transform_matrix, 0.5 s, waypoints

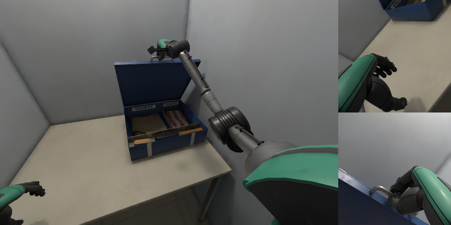R 745 -398 521, 70 -16 -69, 68 -13 72, 0, tips 16 37 124, 21 49 124, 4 50 123, -12 51 121, -28 50 109. L 493 228 134, 11 -7 -99, -82 56 -13, 62, tips 15 -8 124, 21 -85 126, 4 -86 125, -13 -86 122, -28 -88 109. Base. Head -32 30. Camera 104 -49 632, 70 -47 -54, -53 -84 3
right matrix: 0.205 0.682 0.702 0.745 0.979 -0.133 -0.157 -0.398 -0.014 0.719 -0.694 0.521; gripper: 0.000; thumb: 0.016 0.037 0.124; index: 0.021 0.049 0.124; middle: 0.004 0.050 0.123; ring: -0.012 0.051 0.121; little: -0.028 0.050 0.109
left matrix: -0.566 -0.817 0.112 0.493 -0.824 0.562 -0.070 0.228 -0.006 -0.132 -0.991 0.134; gripper: 0.062; thumb: 0.015 -0.008 0.124; index: 0.021 -0.085 0.126; middle: 0.004 -0.086 0.125; ring: -0.013 -0.086 0.122; little: -0.028 -0.088 0.109
base: 0.000 0.000 0.000
head: -0.564 0.515

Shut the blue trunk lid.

right matrix: 0.207 0.681 0.703 0.735 0.978 -0.141 -0.152 -0.396 -0.004 0.719 -0.695 0.517; thumb: 0.017 0.061 0.113; index: 0.020 0.045 0.122; middle: 0.004 0.048 0.122; ring: -0.012 0.049 0.120; little: -0.029 0.048 0.108
left matrix: -0.566 -0.817 0.109 0.493 -0.824 0.563 -0.065 0.228 -0.008 -0.126 -0.992 0.134; gripper: 0.063; thumb: 0.015 -0.007 0.124; index: 0.021 -0.086 0.125; ring: -0.012 -0.085 0.122; little: -0.027 -0.088 0.109
head: -0.560 0.522
